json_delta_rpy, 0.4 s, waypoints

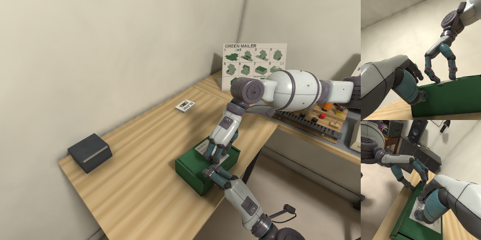R 569 -117 97, 1 0 -100, 9 100 0, 31, tips 23 32 153, 30 84 155, 6 84 154. L 536 -32 86, 88 -21 -42, -46 -21 -86, 37, tips 21 -29 153, 29 -87 154, 6 -87 154. Base. Camera 398 292 615, 51 -57 -64, -74 -67 0

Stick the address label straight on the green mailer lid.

{"right": {"position": {"x": 0.4, "y": -0.9, "z": -3.8}, "rotation": {"roll": 0.2, "pitch": 0.3, "yaw": 0.0}, "grip": 0.28, "thumb": {"thumb_x": 2.3, "thumb_y": -1.5, "thumb_z": 0.9}, "index": {"index_x": 0.1, "index_y": 0.3, "index_z": 0.1}, "middle": {"middle_x": 0.0, "middle_y": 0.2, "middle_z": 0.2}}, "left": {"position": {"x": -2.1, "y": 2.2, "z": 3.4}, "rotation": {"roll": 0.0, "pitch": 0.1, "yaw": 0.0}, "grip": 0.34, "thumb": {"thumb_x": 0.0, "thumb_y": 3.0, "thumb_z": 0.0}, "index": {"index_x": 0.0, "index_y": -2.0, "index_z": 0.0}, "middle": {"middle_x": 0.0, "middle_y": -3.0, "middle_z": 0.0}}, "base": {"forward": -0.1, "left": 0.0, "turn_left": 0.0}}
